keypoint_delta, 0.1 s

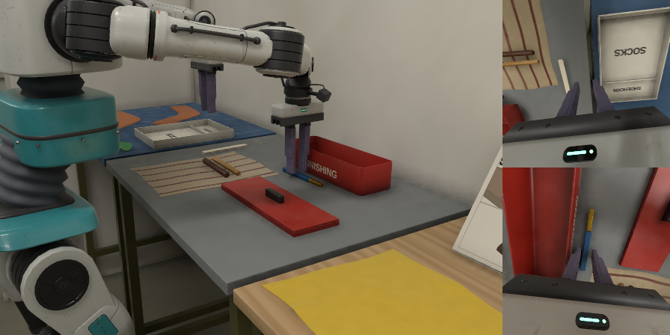R 111 382 1187, 0 100 0, -85 0 -53, 27. L -138 287 1507, 0 100 0, -54 0 84, 34. Base. Camera 408, 0 31 95, 100 1 0

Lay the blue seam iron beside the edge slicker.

R500513500502500502502500502 L500500500 B500500500
